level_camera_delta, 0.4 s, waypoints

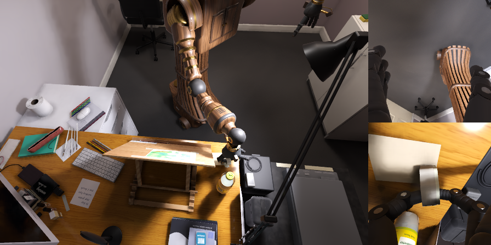R 204 972 350, -2 99 -11, 97 5 25, 12, tips 0 -15 131, 23 103 129, 0 15 134, -23 103 129. L 667 667 1034, 0 100 0, -78 0 -63, 126, tips 0 76 145, 23 -74 147, 0 -74 147, -23 -74 147. Camera 1752, -3 85 52, 100 3 0

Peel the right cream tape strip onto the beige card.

R502477489472507501488t500507498i500500500m500489497r500500500 L500500500500500500500
